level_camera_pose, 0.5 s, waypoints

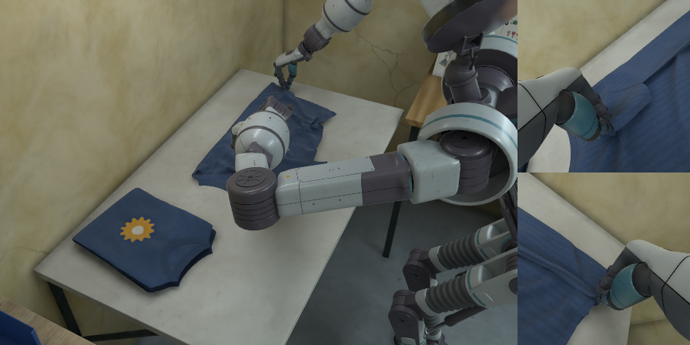R 98 1145 1854, 0 100 0, -92 0 38, 0, tips 19 49 154, 30 63 155, 7 63 154. L -50 1125 1379, 0 100 0, 84 0 -54, 0, tips 20 -45 154, 29 -64 155, 6 -60 153. Base. Camera 1989, -1 66 75, 100 1 0
R525786714500600500408500538000t500500500i500500500m500500500 L488781595500600500584500446000t500500500i500500500m500500500 B500500500

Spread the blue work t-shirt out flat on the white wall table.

R525787713499600500408499538000t506534486i498478490m500492496 L489783594499600501584501446000t505469487i499523490m501508495
